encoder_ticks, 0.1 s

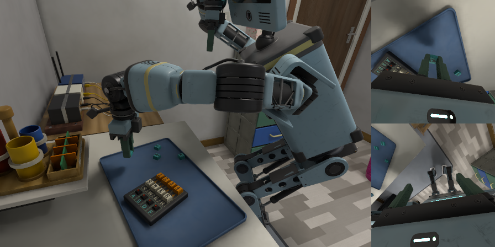R joints 154 2 -65 87 120 -115 98, 364 36 325, 0 0 -100, 0 -100 0, 110. L joints -25 128 53 83 109 -80 24, 579 410 65, 0 1 -100, 1 -100 -1, 18. Torso joints 268. Base. Camera 341 932 467, 11 -87 -48, -99 -14 2
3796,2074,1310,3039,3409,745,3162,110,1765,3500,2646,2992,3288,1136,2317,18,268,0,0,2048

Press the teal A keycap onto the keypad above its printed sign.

3795,2074,1310,3040,3409,745,3162,110,1782,3414,2655,3022,3247,1105,2123,9,269,0,0,2048
